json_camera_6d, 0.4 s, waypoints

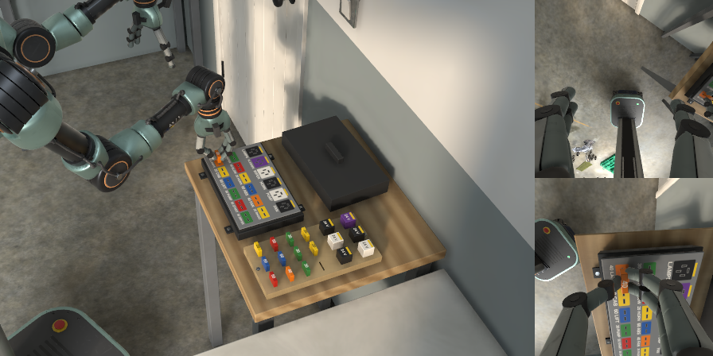R -129 -61 1757, 7 68 73, 92 -32 21, 2, tips 0 -9 144, 12 9 146, -12 9 146. L -306 -336 1807, -1 70 71, 75 47 -46, 126, tips 0 75 145, 12 -74 147, -12 -74 147. Base. Camera 1243, 1 -70 -71
{"right": {"position": [-0.129, -0.061, 1.757], "rotation": [-0.380, -0.661, 0.647, 0.922, -0.323, 0.213], "gripper": 0.002, "thumb": [0.000, -0.009, 0.144], "index": [0.012, 0.009, 0.146], "middle": [-0.012, 0.009, 0.146]}, "left": {"position": [-0.306, -0.336, 1.807], "rotation": [0.662, -0.527, 0.533, 0.749, 0.475, -0.462], "gripper": 0.126, "thumb": [0.000, 0.075, 0.145], "index": [0.012, -0.074, 0.147], "middle": [-0.012, -0.074, 0.147]}, "base": [0.000, 0.000, 0.000]}

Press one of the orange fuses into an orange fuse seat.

{"right": {"position": [-0.130, -0.051, 1.766], "rotation": [-0.381, -0.660, 0.648, 0.922, -0.320, 0.216], "gripper": 0.000, "thumb": [0.000, 0.028, 0.115], "index": [0.012, -0.024, 0.125], "middle": [-0.012, -0.024, 0.125]}, "left": {"position": [-0.305, -0.336, 1.807], "rotation": [0.662, -0.528, 0.532, 0.749, 0.474, -0.462], "gripper": 0.126, "thumb": [0.000, 0.075, 0.145], "index": [0.012, -0.074, 0.147], "middle": [-0.012, -0.074, 0.147]}, "base": [0.000, 0.000, 0.001]}
